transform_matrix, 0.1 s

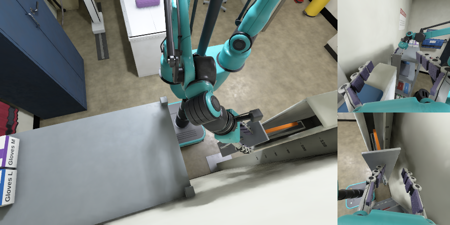R 526 -77 122, 31 67 -67, 91 -42 0, 50. L 438 241 296, 33 -94 -7, -90 -34 26, 116. Camera 569 -372 626, -37 13 -92, 26 97 3
right matrix: 0.285 0.906 0.314 0.526 0.611 -0.424 0.669 -0.077 0.739 0.002 -0.674 0.122; gripper: 0.050
left matrix: 0.266 -0.905 0.333 0.438 0.022 -0.340 -0.940 0.241 0.964 0.257 -0.071 0.296; gripper: 0.116

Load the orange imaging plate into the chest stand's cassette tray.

right matrix: 0.285 0.905 0.316 0.526 0.605 -0.425 0.674 -0.018 0.744 -0.001 -0.668 0.123
left matrix: 0.265 -0.905 0.333 0.438 0.022 -0.340 -0.940 0.242 0.964 0.257 -0.070 0.296
